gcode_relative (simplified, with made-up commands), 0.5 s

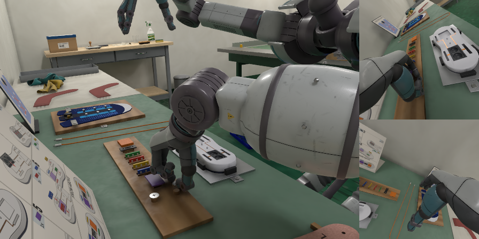R 654 -171 339, 0 0 -100, 100 0 0, 119, tips 21 -14 152, 30 130 154, 6 130 155. L 687 216 9, 1 -1 -100, -46 89 -2, 2, tips 24 -42 134, 27 -75 135, 9 -55 93. Camera 795 776 351, -21 -92 -32, -97 24 -7

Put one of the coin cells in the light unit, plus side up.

T2 G91 G1 X0.0 Y0.1 Z8.1 A0.0 B0.0 C0.0 S0.4
T2 M100 (thumb) -0.2 -1.5 -1.2
T2 M100 (index) -0.5 0.1 -0.7
T2 M100 (middle) 0.8 -0.1 -6.4
